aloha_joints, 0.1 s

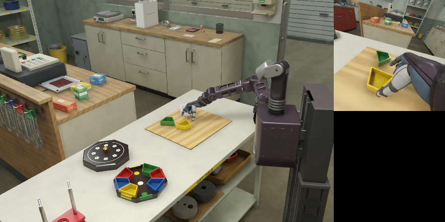R joints 42 92 -59 95 75 -26 61, 478 -476 77, 33 36 -87, 79 -61 4, 49, tips 12 -3 105, 12 82 105, 5 36 62, -8 34 56, -18 33 50. Torso joints 591. Base. Camera 220 1241 1013, 19 -87 -46, -98 -19 -5
[0.729, 1.612, -1.035, 1.654, 1.306, -0.454, 1.070, 0.61, 0.012, -0.003, 0.105, 0.012, 0.082, 0.105, 0.005, 0.036, 0.062, -0.008, 0.034, 0.056, -0.018, 0.033, 0.050, 0.591, 0.000, 0.000, 0.000]

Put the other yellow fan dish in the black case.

[0.711, 1.563, -1.048, 1.648, 1.190, -0.438, 1.170, 0.62, 0.012, -0.003, 0.105, 0.012, 0.082, 0.105, 0.005, 0.037, 0.062, -0.008, 0.034, 0.055, -0.017, 0.033, 0.050, 0.591, 0.000, 0.000, 0.000]
